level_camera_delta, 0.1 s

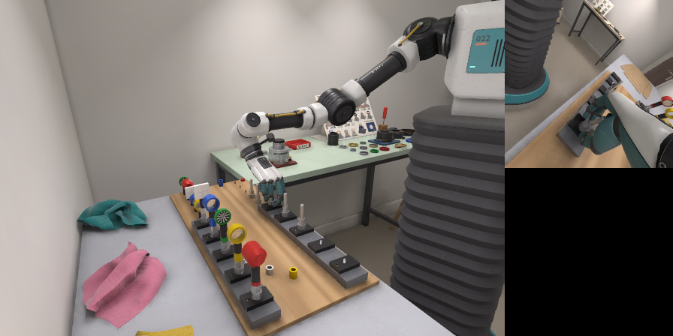R 45 396 816, 0 100 -1, 66 -1 -75, 26, tips 15 26 124, 23 67 125, 6 67 125, -10 40 66, -22 39 60. Base. Camera 459, -1 34 94, 100 4 0

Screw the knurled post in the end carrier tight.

R500500500500500500499t500502500i500498500m500498500r500500500l501500499 B500500500
